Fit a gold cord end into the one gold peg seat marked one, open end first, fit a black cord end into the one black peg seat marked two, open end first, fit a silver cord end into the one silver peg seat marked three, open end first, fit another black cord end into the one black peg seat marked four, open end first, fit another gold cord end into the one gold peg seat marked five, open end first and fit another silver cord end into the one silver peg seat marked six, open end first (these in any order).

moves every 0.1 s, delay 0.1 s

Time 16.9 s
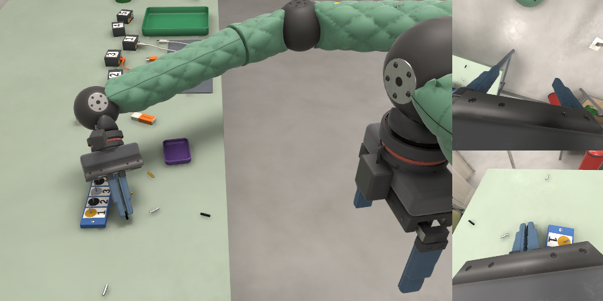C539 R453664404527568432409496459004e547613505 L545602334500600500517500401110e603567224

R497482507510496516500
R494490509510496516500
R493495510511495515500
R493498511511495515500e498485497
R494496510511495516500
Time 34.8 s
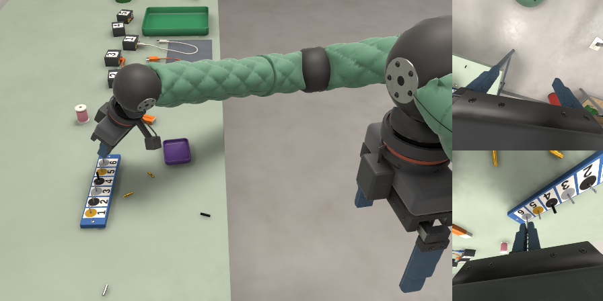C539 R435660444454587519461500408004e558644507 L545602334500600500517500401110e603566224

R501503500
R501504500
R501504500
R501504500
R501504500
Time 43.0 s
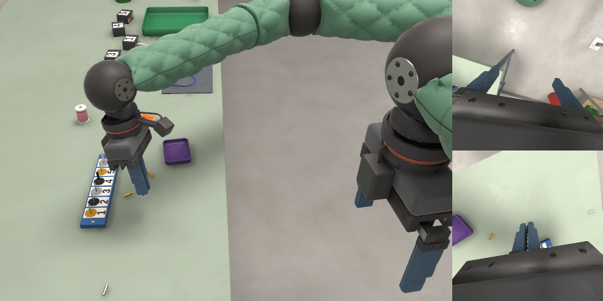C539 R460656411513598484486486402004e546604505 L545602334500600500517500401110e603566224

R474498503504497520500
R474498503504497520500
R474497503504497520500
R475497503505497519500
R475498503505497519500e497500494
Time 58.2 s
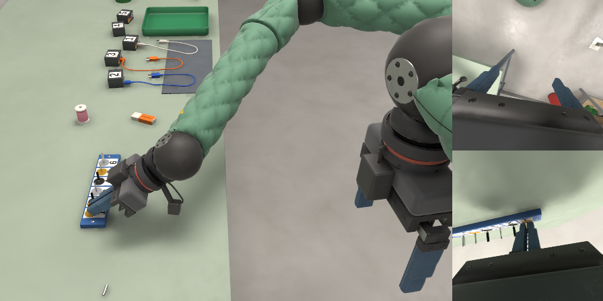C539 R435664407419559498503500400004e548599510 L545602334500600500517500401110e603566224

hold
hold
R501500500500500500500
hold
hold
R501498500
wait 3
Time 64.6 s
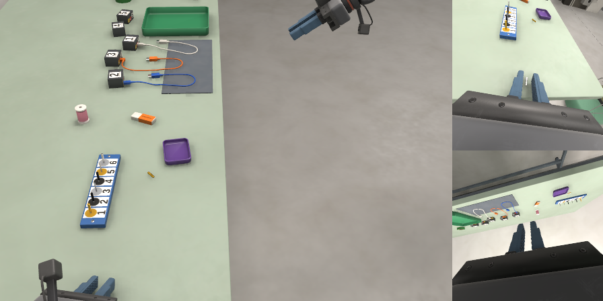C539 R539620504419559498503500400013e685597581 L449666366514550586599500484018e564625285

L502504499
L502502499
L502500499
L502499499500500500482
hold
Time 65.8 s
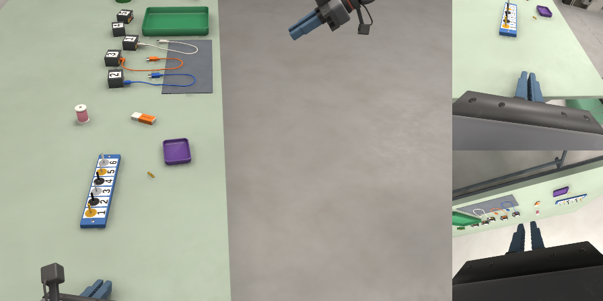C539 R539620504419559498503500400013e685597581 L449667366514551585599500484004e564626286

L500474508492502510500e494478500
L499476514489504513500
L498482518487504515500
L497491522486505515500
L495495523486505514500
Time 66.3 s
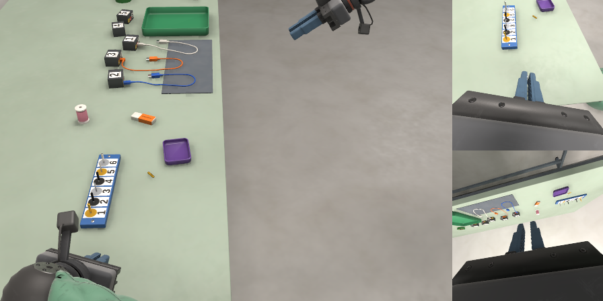C539 R539620505419559498503500400013e685597581 L448658373506566575596517478004e563616283

L495496525486506514500
L495498524486506514500
L495497525485506514500e490480528
L496497525485506513500e490479530
L496496523485506512500e490479532
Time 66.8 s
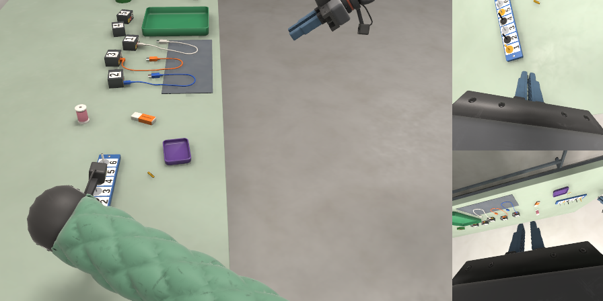C539 R539620504419559498503500400013e685597581 L445657386494583555586532461004e559606291

L495497524485507512500
L495497524484507512500
L495497525484507511500
L495497524483507511500
L495497523483508510500
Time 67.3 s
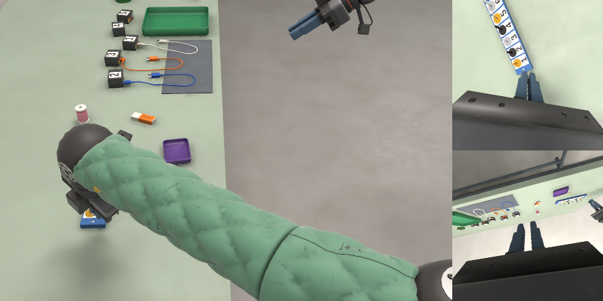C539 R539620505419559498503500400013e685597581 L442657399482593532573535441004e555595304

L495496523484508510500
L496496524483508509500e497490551
L495497524483508509500e498489555
L495496523483507508500
L495497524482507508500
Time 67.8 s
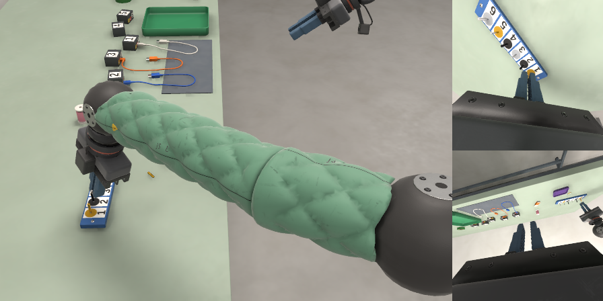C539 R539620505419559498503500400013e685597581 L438656411469595508558525423004e553586324

L496497523482508508500
L497499518482508507500
L498501514482507506500
L499503509486505504500
L500503505491503503500
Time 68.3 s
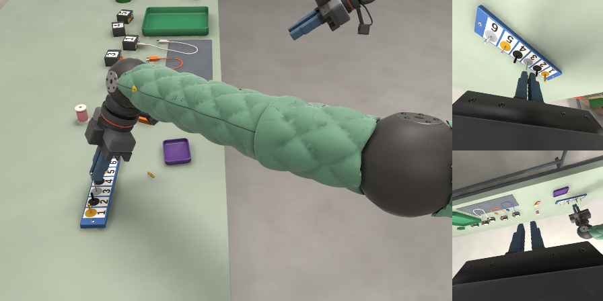C539 R539620505419559498503500400013e684597581 L436657422457589483545505411004e554584347

L501502500495502502500
R501498498 L502501499
hold
L502499499
hold
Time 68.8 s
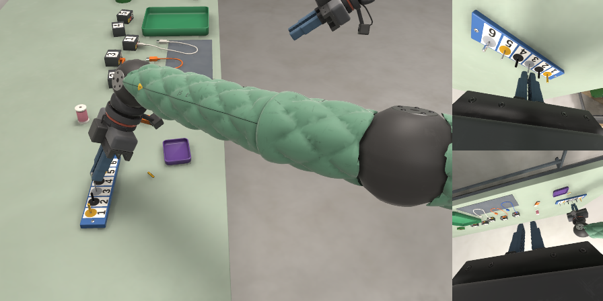C539 R539620504419559498503500400013e684597581 L435658422455587479543500410004e555585352

R501498500
hold
hold
L502499498
L502501498
hold
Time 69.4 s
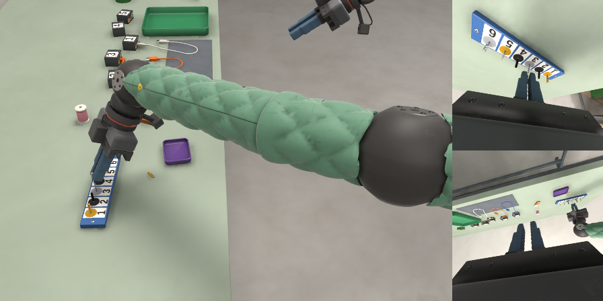C539 R539620505419559498503500400013e684597581 L435658422455587479543500410004e555585352

hold
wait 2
L503498499
L503499499
L502500498
L502501499
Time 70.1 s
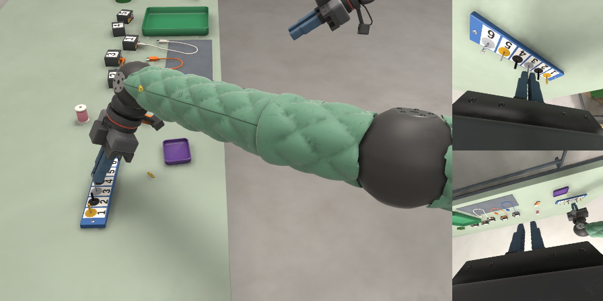C539 R539620505419559498503500400013e684597581 L436659422455587479543500410004e555586352

L502501499
L502501499
L502502499
L502503499
L502504499
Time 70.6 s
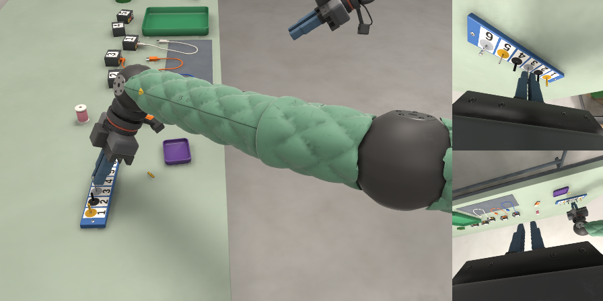C539 R539620505419559498503500400013e684597581 L436661422455587479543500410004e555587352

L502504499
L502504499
L502503499
L502502499
L502502499
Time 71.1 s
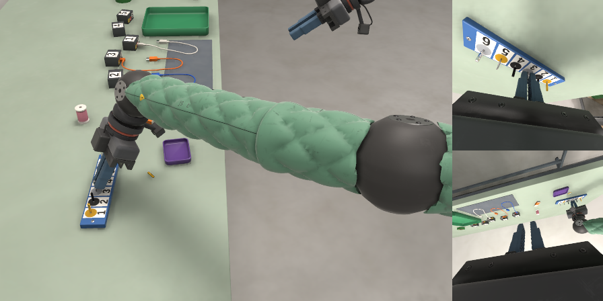C539 R539620505419559498503500400013e684597581 L436664422455587479543500410004e555589352

hold
hold
L502499499500500500510
L502499499500500500509
hold
hold
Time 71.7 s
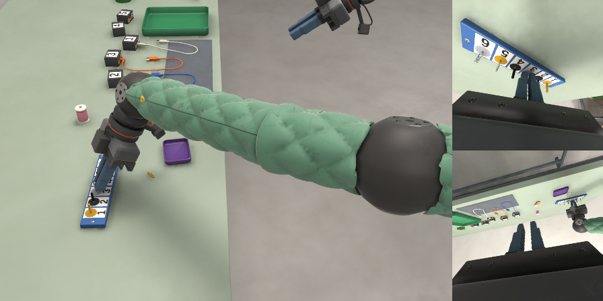C539 R539620505419559498503500400013e684597581 L436665422455586478543500410012e555589353

hold
hold
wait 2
L502495498e502505514
L502490499501499500500e503503513
L502482500503498501500e502498509
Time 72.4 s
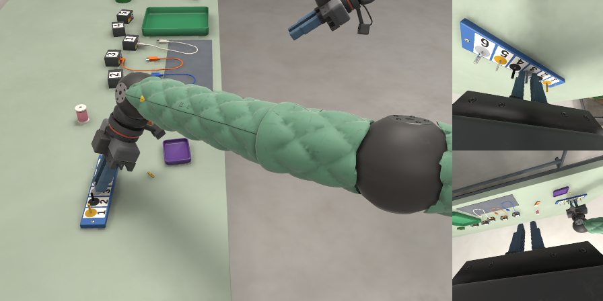C539 R539620505419559498503500400013e684597581 L436664422455587479543500410013e555589353

L503479500505496502505
L504481500510493503500
L506488503514490504500
L507493503515488504500
L508497505515488504500
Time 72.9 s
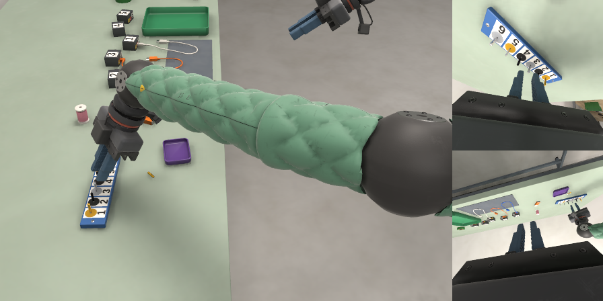C539 R539620504419559498503500400013e684597581 L437657423453587487553516417018e554583346

L509498505516489503500
L509499505516489503500e499506489
L509499504516489502500e499506490
L509498506516489502500e499509491
L509498505517489502500e499510488
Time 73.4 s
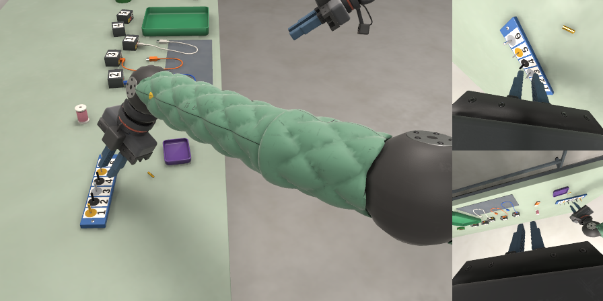C539 R539620505419559498503500400013e684597581 L441657426450587501567540437018e553582335

L509499505517488501500e499512490
L509498504516489500500e499512491
L509498505516489500500e500511491
Re496503500 L509499504517489500500e500513491
L509499505517489500500e500515490
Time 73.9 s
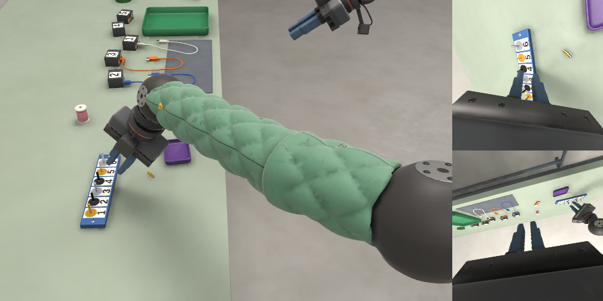C539 R539620504419559498503500400013e684597581 L445657429447583515577555466018e553583325

L509499504517490499500e500517489
L509498504517490499500e500516490
L509498503517490498500e500514491
L509500504517490498500
L509497505517490498500
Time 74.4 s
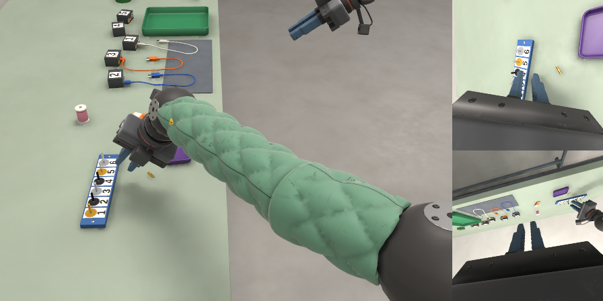C539 R539620504419559498503500400013e684598581 L449657432445578530582558499018e553588316

L509499504517490497500
L509498505518491496500
L509499504517491496500e504543490
L509498504516492497500e507566492
L509500504515493497500e512584498
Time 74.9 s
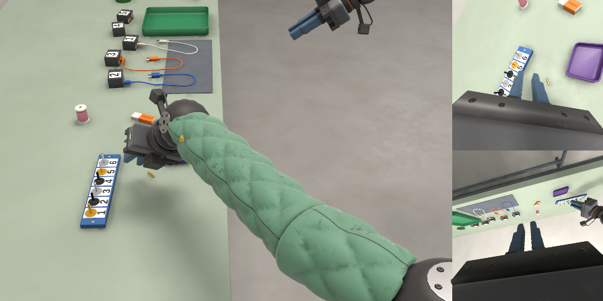C539 R539620505419559498503500400013e684598581 L453657435443571542582548530018e554599307

L507500502514493496500e517588507
L508500503515493496500e522589516
L508500504516492496500e526585524
L508500504517492495500e529580531
L509503504518492494500e532573535
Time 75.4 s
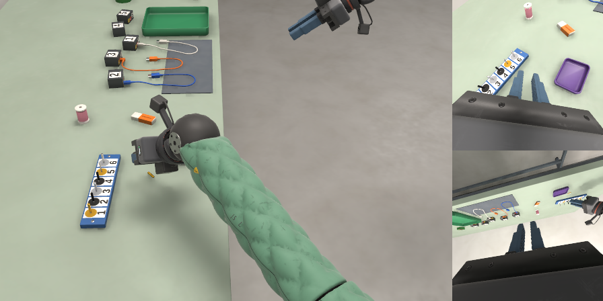C539 R539620504419559498503500400013e684598581 L456657436442562553580530552018e564641308

L508507503517493494500e533564537
L507511502517493494500e533556538
L505514502516494495500e530546535
L504513501512495496500e524532529
L503511500507497498500e517521523
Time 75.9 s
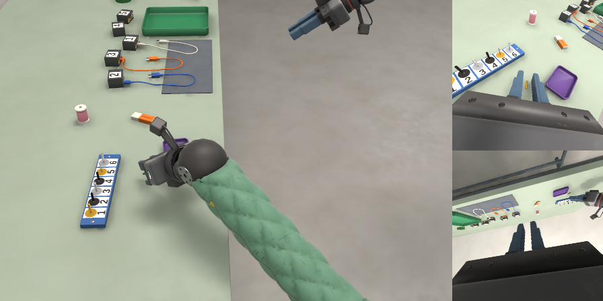C539 R539620505419559498503500400013e684598581 L459662437442552563575504566018e580673323

L502504500503498499500e509510517
L501501500501499500500
hold
L501498499
hold
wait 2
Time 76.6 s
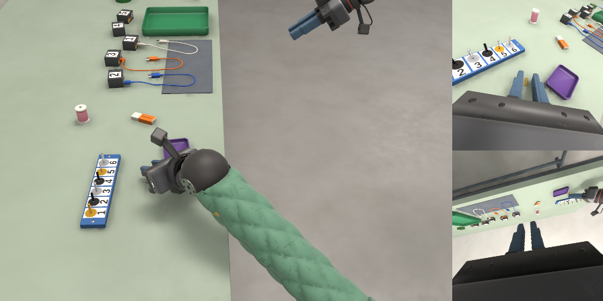C539 R539620505419559498503500400013e684598581 L459665438441550564574500568018e586679329

L502496499
hold
hold
hold
L501502499e501501508
L501506500e504505513
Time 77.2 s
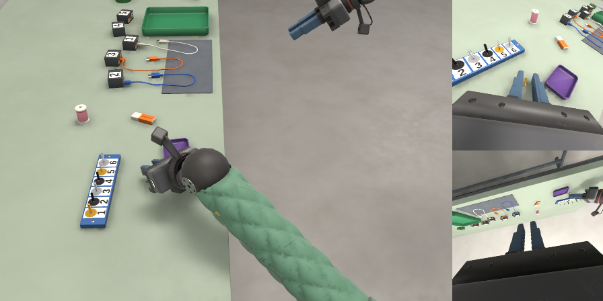C539 R539620505419559498503500400013e684598581 L460664438441550564574500568018e586679329

L501507500e506506516
L501504500e505505516
L501501499e504504515
Le504503514
L501499499
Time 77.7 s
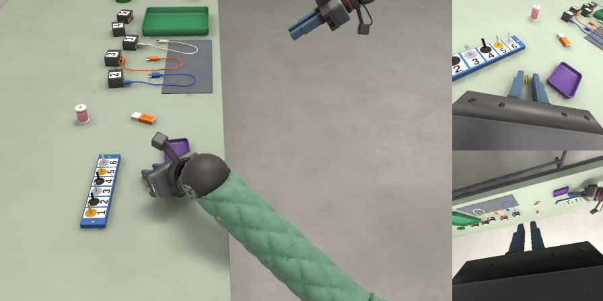C539 R539620505419559498503500400013e684598581 L460668438442550564574500568018e590683335

hold
hold
L501498499500500500482
hold
hold
hold
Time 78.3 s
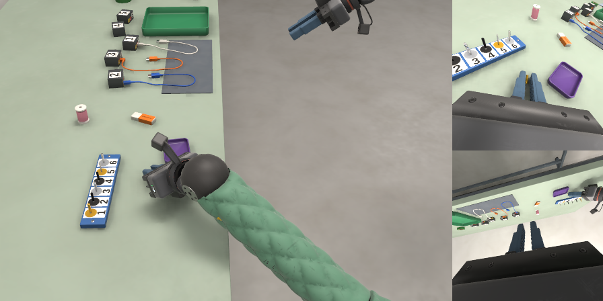C539 R539620505419559498503500400013e684598581 L459668438442550564574500568004e590683336

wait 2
L501493499499501501500
L501488499498501501500
L500479500494503503500
L499475500490504505500
L497476500486506507500
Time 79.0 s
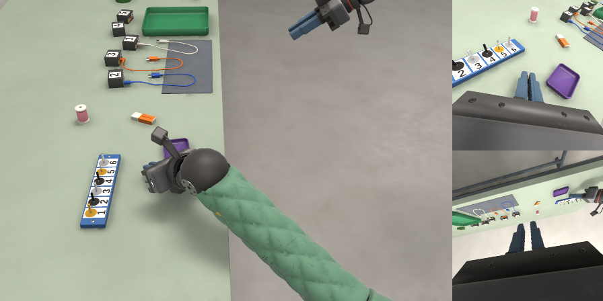C539 R539620505419559498503500400013e684598581 L459664438442551563575504566004e588681335

L496483500484507508500
L495490500483508508500
L494495499483508507500
L494497500484508507500e481474496
L494497500484509507500
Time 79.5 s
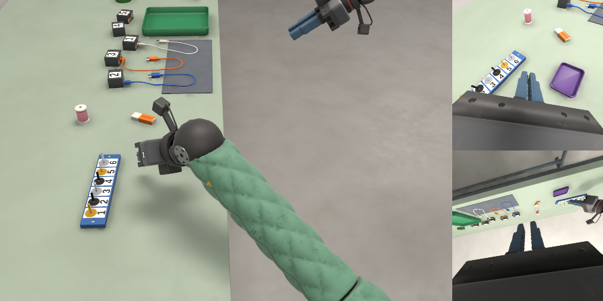C539 R539620505419559498503500400013e684598581 L456657438442560555580531551004e579670332

L494496499484509506500
L495497499484509505500
L495497500484509506500
L494497500484510506500
L494498499484510505500
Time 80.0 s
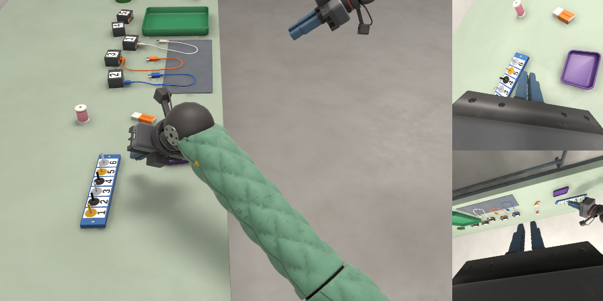C539 R539620505419559498503500400013e684598581 L452657438442569544581554523004e570656330

L494498499483510504500
L494497499484510504500e487473507
L494497499484510504500e487473508
L495497499484510504500e489475510
L495497499484511504500e490476513
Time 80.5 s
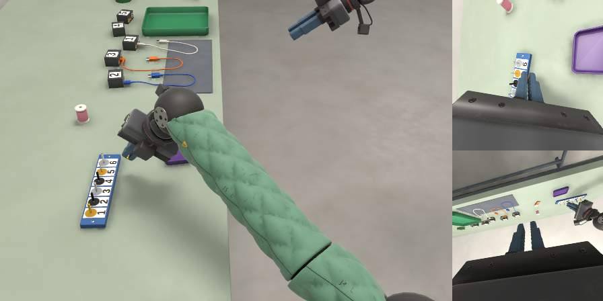C539 R539620505419559498503500400013e684598581 L449657438444575535578562494004e565646330

L494497499484511503500e492476514
L494497499484511502500e492476517
L495497499484511502500e492476517
L494497498484511502500
L494497498485512502500
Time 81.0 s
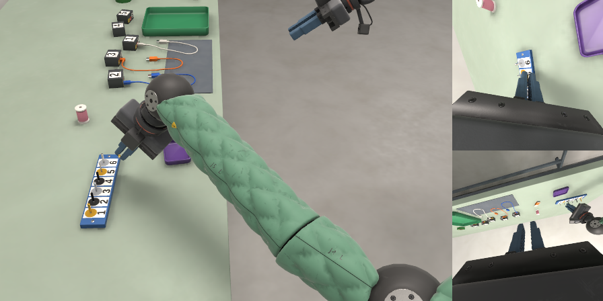C539 R539620505419559498503500400013e684598581 L445656438445581522570559458004e560632335

L494497499484512501500
L495498498484512501500
L494497498484512501500
L494497498485512500500
L495496499485512500500
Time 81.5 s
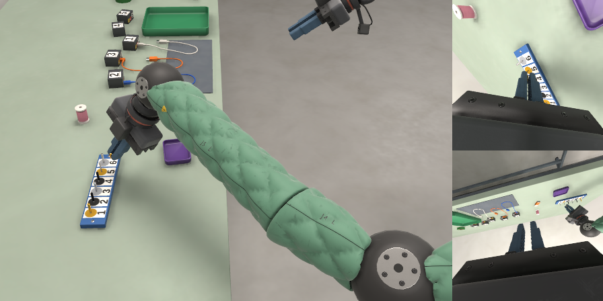C539 R539620505419559498503500400013e684598581 L441656438447584511558545432004e558625340

L495497498485512499500
L494497498485512499500
L494497497485512499500
L495497498485512498500
L496498498485512498500
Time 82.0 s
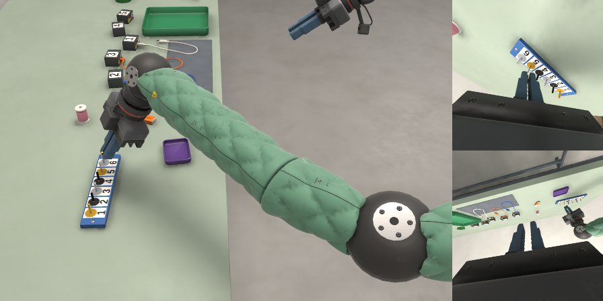C539 R539620505419559498503500400013e684598581 L437656437449586499541523412004e557616349

L498500498486512498500
L499502497488509498500
L500502498492506498500
L501502498
hold
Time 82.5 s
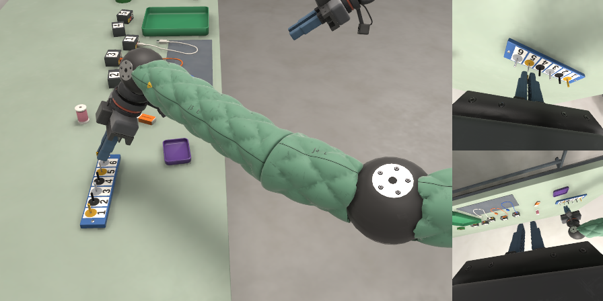C539 R539620505419559498503500400013e684598581 L435657437452587489524501403004e558610359

hold
hold
hold
L503500500
L503502500
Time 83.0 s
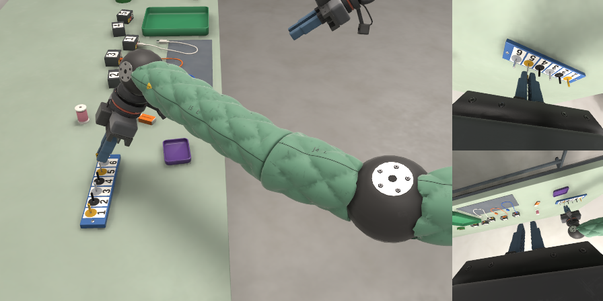C539 R539620505419559498503500400013e684598581 L435658437452587488524500403004e558610360

L503501500
hold
hold
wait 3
L503498498e503496513
Le503495513
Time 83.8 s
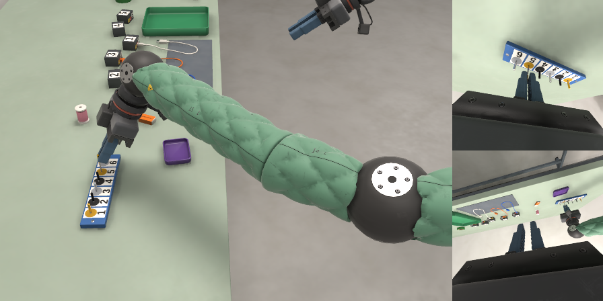C539 R539620505419559498503500400013e684598581 L435659437452587488524500403004e558611360

hold
hold
hold
hold
L502499499
hold
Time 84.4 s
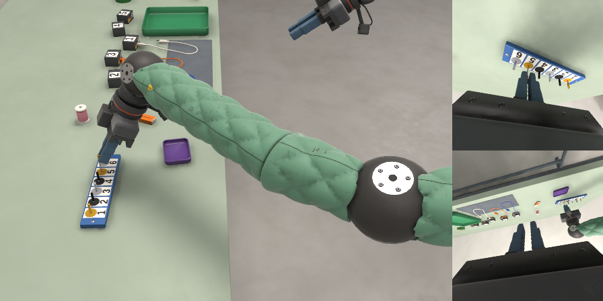C539 R539620505419559498503500400013e684598581 L436659437452587488524500403004e558610359

L502500499
L502500499
L502501499
L502501499
L503503499
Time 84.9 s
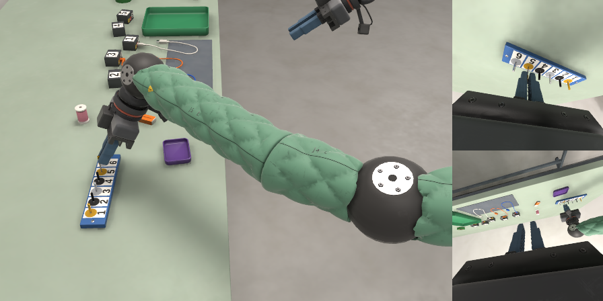C539 R539620505419559498503500400013e684598581 L435660437452587488524500403004e558611359

L503504499
L503504499
L502504499
L503497498
L503494499
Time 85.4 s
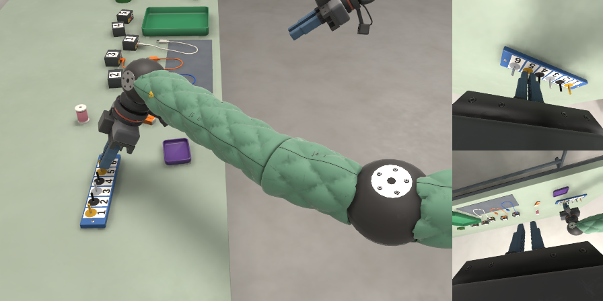C539 R539620505419559498503500400013e684598581 L435663437452587488524500403004e558612359

hold
hold
hold
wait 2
L502500499
L502502499
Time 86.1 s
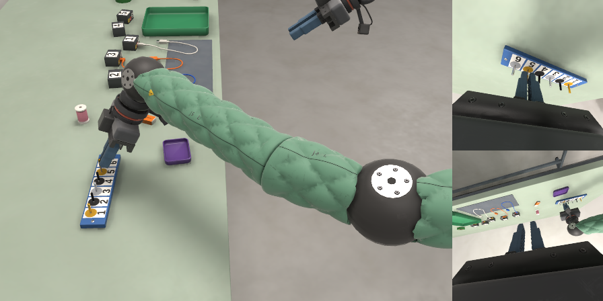C539 R539620505419559498503500400013e684598581 L436662437452587488524500403004e558612359

L502503499
L502503499
L502502499
L502501499
L502500498
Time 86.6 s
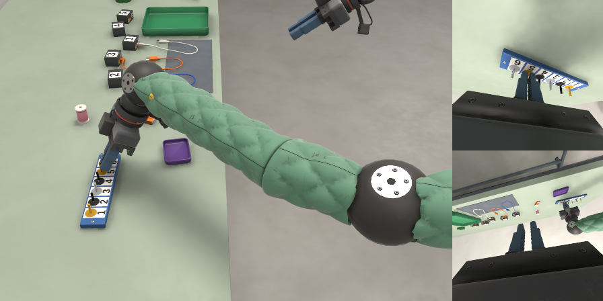C539 R539620505419559498503500400013e684598581 L436664437452587488524500403004e559613360

hold
hold
L502499499500500500510
L502499499500500500509
hold
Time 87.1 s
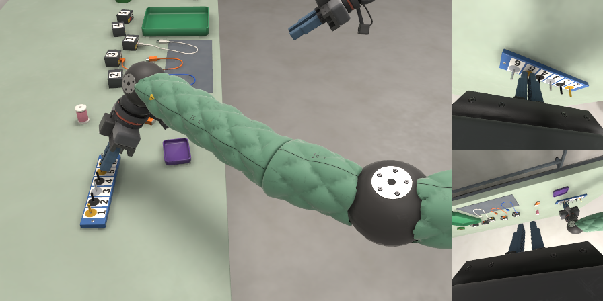C539 R539620505419559498503500400013e684598581 L436664437451587488524500403007e559613360

L502498498
hold
hold
hold
L502494499
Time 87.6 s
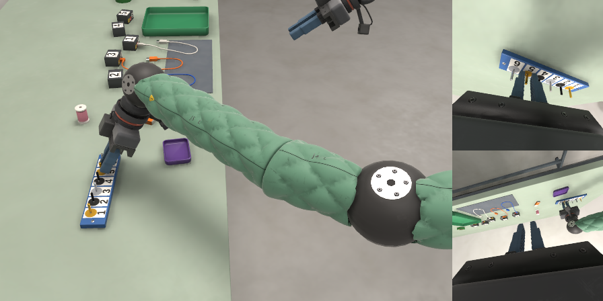C539 R539620504419559498503500400013e684598581 L435665437452587488524500403013e559613360

L503489499
L506477500
L511467501500500500527
L520457503
L528454505e496485489
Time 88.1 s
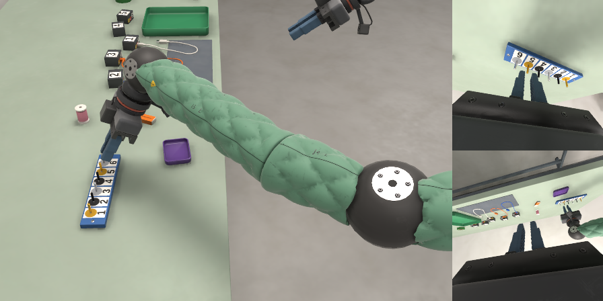C539 R539620505419559498503500400013e684598581 L438655438452587488524500403013e558611357

L531455507e497484490
L531459506500500500500
L525470505
L516480503
L508491502
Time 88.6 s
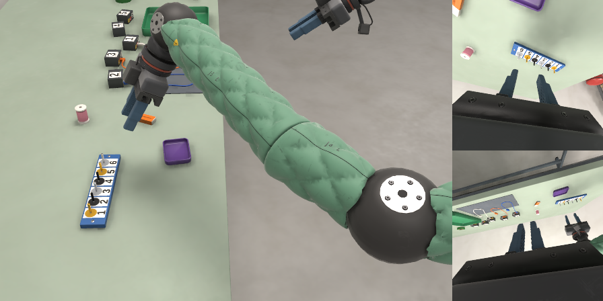C539 R539620505419559498503500400013e684598581 L452636441451586488523500403040e555605346

L503496500
hold
hold
hold
hold
